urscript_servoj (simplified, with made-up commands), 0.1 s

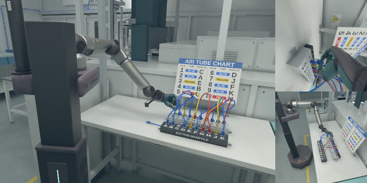R joints 18 94 -42 79 29 -31 -30, 414 -538 84, -30 -78 -55, 94 -35 0, 1, tips 18 35 105, 19 57 107, 7 45 63, -10 43 55, -22 42 51. Torso joints 880. Base. Camera -784 -372 554, 95 8 -29, 9 -100 2
servoj([0.3171, 1.6441, -0.7382, 1.3805, 0.5059, -0.5356, -0.5312])
rq_move(253)
set_thumb([0.018, 0.035, 0.105])
set_index([0.019, 0.057, 0.107])
set_middle([0.007, 0.045, 0.063])
set_ring([-0.010, 0.043, 0.055])
set_little([-0.022, 0.042, 0.051])
set_torso([0.880])
set_base([0.000, 0.000, 0.0000])

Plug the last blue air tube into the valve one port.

servoj([0.3234, 1.6658, -0.7392, 1.3621, 0.5073, -0.5480, -0.5324])
rq_move(255)
set_thumb([0.021, 0.057, 0.092])
set_index([0.024, 0.036, 0.092])
set_middle([0.007, 0.045, 0.062])
set_ring([-0.010, 0.044, 0.055])
set_little([-0.021, 0.042, 0.051])
